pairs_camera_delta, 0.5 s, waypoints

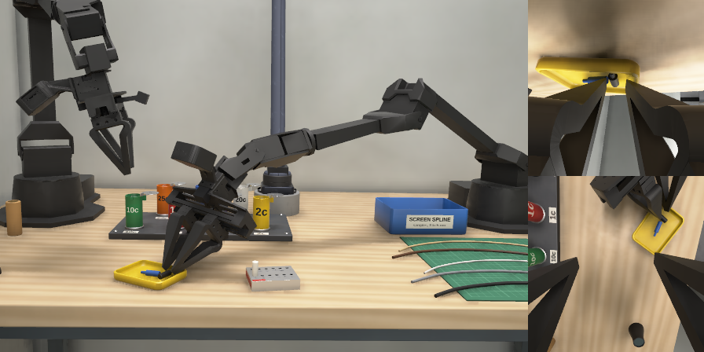R -205 -18 751, 23 95 19, 18 15 -97, 66. L -126 119 702, -52 73 -43, 77 19 -61, 17. Camera 1106, 2 -99 -16

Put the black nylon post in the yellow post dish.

R: position x=+0 y=+0 z=+0 rotation rx=-0.1 ry=-0.1 rz=-0.1 grip=-1 | L: position x=+18 y=-57 z=+7 rotation rx=-0.3 ry=+0.1 rz=+0.2 grip=-1
